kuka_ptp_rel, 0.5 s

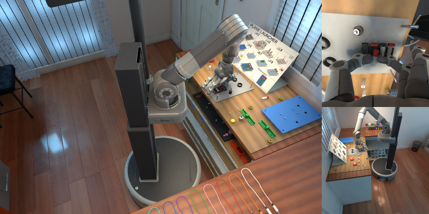R joints -2 43 43 117 -55 50 -143, 410 283 843, -9 -4 -100, -92 -38 10, 9, tips 0 -19 158, 30 100 174, 0 14 160, -30 111 168. Torso joints 758. Base. Camera 85 -848 1955, -5 65 -76, 100 1 -5

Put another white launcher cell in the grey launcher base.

PTP_REL {A1 1.73, A2 1.37, A3 1.20, A4 0.30, A5 -1.45, A6 -0.78, A7 -7.11}
GRIP(0.0)
